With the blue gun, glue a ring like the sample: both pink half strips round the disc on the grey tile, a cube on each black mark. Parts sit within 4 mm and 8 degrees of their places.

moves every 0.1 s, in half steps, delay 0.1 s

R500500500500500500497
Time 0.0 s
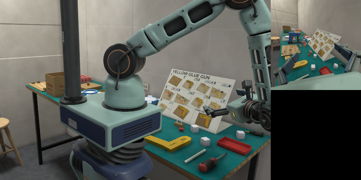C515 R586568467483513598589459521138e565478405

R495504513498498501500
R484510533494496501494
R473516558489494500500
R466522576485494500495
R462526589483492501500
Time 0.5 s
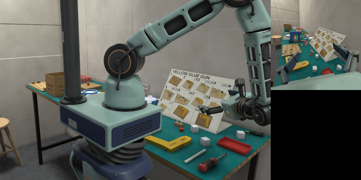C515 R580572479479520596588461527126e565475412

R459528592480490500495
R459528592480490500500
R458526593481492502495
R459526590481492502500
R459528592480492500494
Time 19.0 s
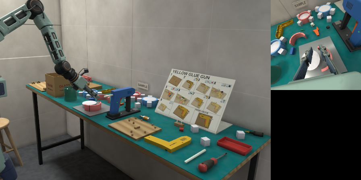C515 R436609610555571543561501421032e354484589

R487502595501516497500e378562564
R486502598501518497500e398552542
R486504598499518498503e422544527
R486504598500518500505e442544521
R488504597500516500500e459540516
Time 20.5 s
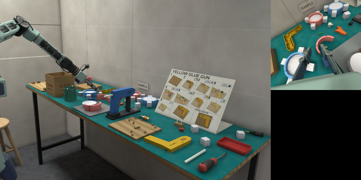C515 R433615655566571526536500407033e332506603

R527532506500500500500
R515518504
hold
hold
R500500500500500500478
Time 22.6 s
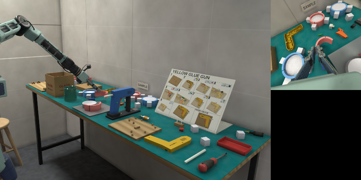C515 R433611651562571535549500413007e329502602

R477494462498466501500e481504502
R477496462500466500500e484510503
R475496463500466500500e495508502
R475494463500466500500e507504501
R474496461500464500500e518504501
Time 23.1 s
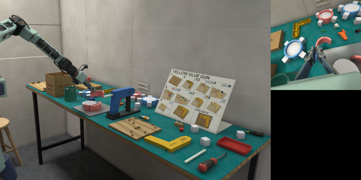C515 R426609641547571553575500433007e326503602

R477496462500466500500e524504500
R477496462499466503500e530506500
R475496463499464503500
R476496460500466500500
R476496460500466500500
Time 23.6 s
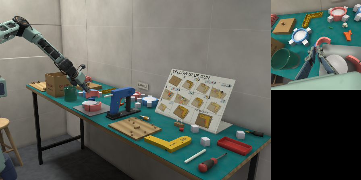C515 R419607630527571565592500462006e333504602

R476496460500464500500e539512498
R476494460499464503500e540516498
R474494461499464503500e540514496
R478496464500468500500e537512495
R483496470500474500500e531512495
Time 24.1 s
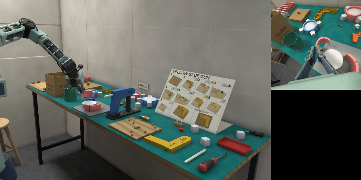C515 R412606619505571570600500494006e343508601

R487498480501480502500e523512499
R493500490
hold
hold
hold
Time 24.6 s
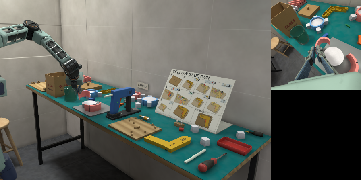C515 R410605615496571571600500505006e347509601

R504516498500496500500
R505532498500494500500
R507546497500494500500
R505548496500494500500e520540500
R504540498e513536499
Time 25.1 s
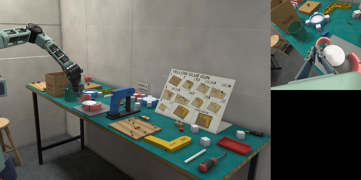C515 R411614615493571570600501510006e352516600

R502532499e506524499
R499516498
hold
R499506498497500499500
hold
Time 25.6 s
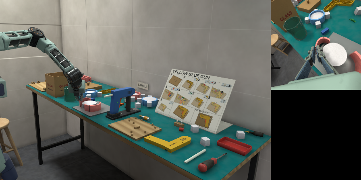C515 R412617615493570571599500510006e353519600

R500500500500500500500
hold
hold
hold
R500500500500500500518
hold
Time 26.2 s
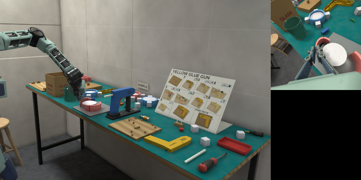C515 R412617615493570571599500510006e353519600

hold
hold
hold
R501486493498500501500
R502468484
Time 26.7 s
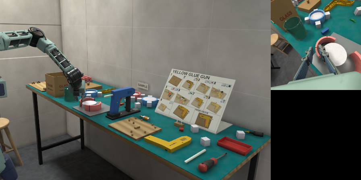C515 R412617615493570571599500510024e353518600

R508458479499508498500e489472500
R515456480500518496506e481468502
R520468485501526493500e477468501
R526482489503532492509e475472502
R526488491500534491500e469480503
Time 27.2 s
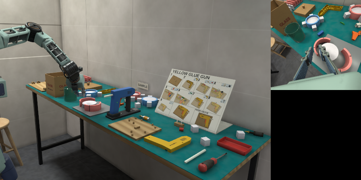C515 R415607609506570571600496495033e348510600

R526488491500534491503e465480504
R527488492500536491500e460480504
R526490491500536491503e460484504
R526490491502534490500e460488504
R526488491502534490503e460488502
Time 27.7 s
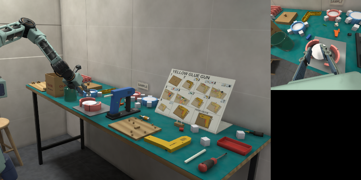C515 R423604607535568564592488463039e338505601

R526488491500534491500e455488502
R526488491500534491503e455490502
R526488491500534491500e454494500
R526488489500536491504e448502501
R523492488500534491500e416564513
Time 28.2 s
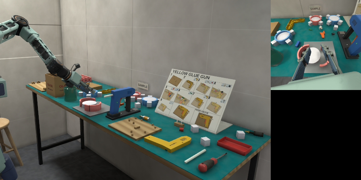C515 R430601604559564549574482435047e325503602

R525490491500532491503e391610515
R524488496502534490500e403600503
R525490491502534490503e437562495
R526494489502534490500e458536494
R526496491500534491503e476520495
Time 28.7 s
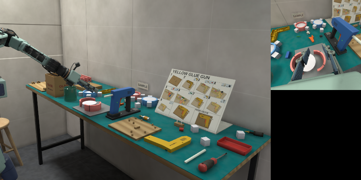C515 R437598600577558528548478415056e306523603

R525498491500534491500e483516496
R526498489500536491503e493508499
R525500487500534491500e507502501
R526500489500534491503e517496504
R527502486500534491500
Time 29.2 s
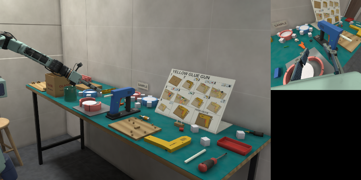C515 R444598597586551501515476404064e306524603

R527502486500534491504
R527502486502536490500
R526502489502534490503e561480506
R525504487500534491500e571478504
R527502486500534491503e577482501
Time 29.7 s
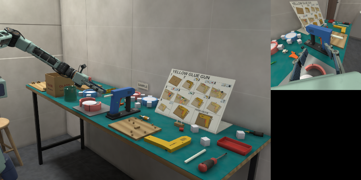C515 R451599594586543473481477404073e321518605

R527502486500534491500e578494499
R525502487502534490503e581500495
R525504487501534493500e579510492
R525502487501532493503e580518489
R525504487502532490500e584520483
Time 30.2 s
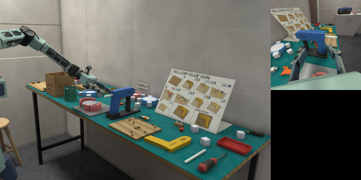C515 R458600591575537446449481416081e343519603

R523504488502532490500e589530479
R519504489501528493500e573532477
R516502491500520496500e551532482
R508498494500512496500e532520488
R502500499499504498503
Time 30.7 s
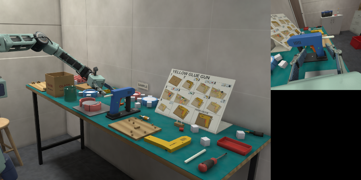C515 R463600588562533428428486432082e361527597

R500500500500500500503
hold
hold
hold
hold
hold
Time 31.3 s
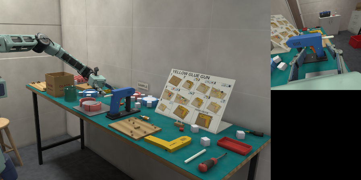C515 R463600588561532428428486432085e361527597

hold
R505514491500500500497
R513528479500498500495
R519540470e535508485
R522546466e543512479
R528542464
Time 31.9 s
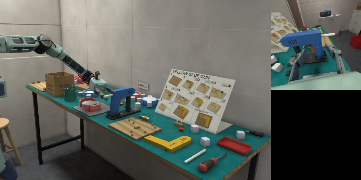C515 R467608582562532428428486432080e367530594

R527534466500498500496
R525520472
R520516476
R511508486
hold
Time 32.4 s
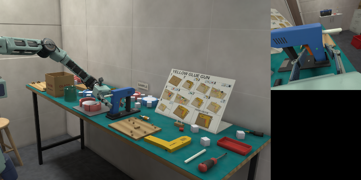C515 R472614575562532429429486431076e371534592

hold
R500500500500500500477
hold
hold
hold
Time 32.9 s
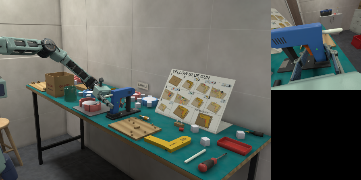C515 R472614575562532429429486431059e371534592

hold
hold
R501500502502500499493
R501500502502500499504
hold
hold
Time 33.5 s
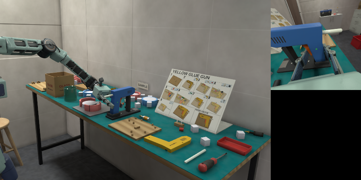C515 R472614575562532428429485432057e371534592

hold
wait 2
R500478500
R498456501500500500500
R493444503494494501500
R488448507487488499500
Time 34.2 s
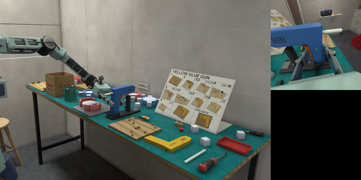C515 R472608575563532429429485431057e369527593

R482462514480482500500
R479476516476478500500
R477486517474478500500
R478486519476478500500e444510522
R478486519476476500500
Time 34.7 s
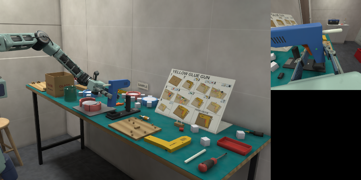C515 R467600579576519438444469423057e355524600

R477486517476478500500
R477488517476478500500
R477486517476478500500
R475486518477476501500
R475486518477478501500
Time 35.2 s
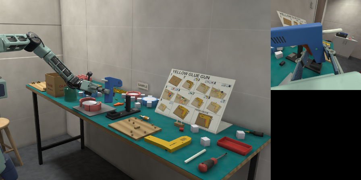C515 R461597584588507454463450422057e340527604

R477488517476478500500
R478488519476476500500
R477486517476476500500
R475488518477478501500
R477488517477478501500e443520499
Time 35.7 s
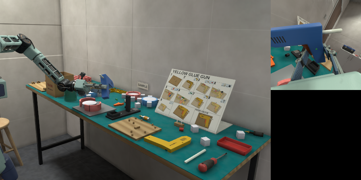C515 R455593589597499475481432429057e325530605

R477488517477478501500e439526496
R477486517476478500500e445528494
R475486518476476500500e448524492
R475488518477476501500e452522490
R477486517478476501500
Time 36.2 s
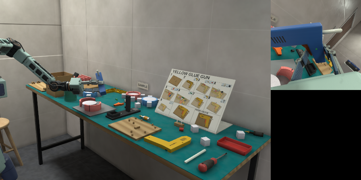C515 R448590594600497498497417445057e309537603

R477488517478478499500
R477488517476478500500
R477486517476478500500
R478486514477478501500
R479488516477476501500e494484501
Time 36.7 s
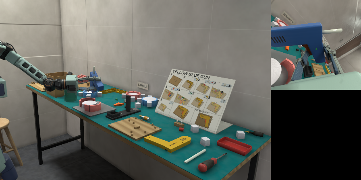C515 R442587599598500521508406466057e301539601

R480490515478478501500e511470506
R483492512483482501500e514468507
R488494507489488500500e511472506
R493496505496494500500e508486503
Re503496501
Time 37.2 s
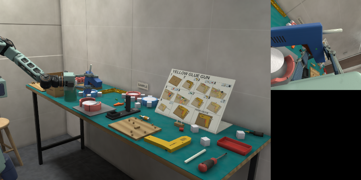C515 R437585602593506537513402484057e303532602

hold
hold
R516500491496498502500e534486507
R529506485495494502500e560482513
R519522494496496502500e541498508
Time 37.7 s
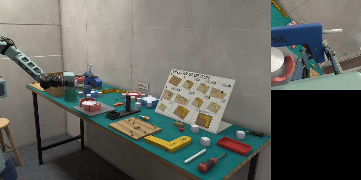C515 R439585601592507538513402487057e309530604

R501534506e513518501
R491532510500500500500e497526497
R494524507
R497512503
hold
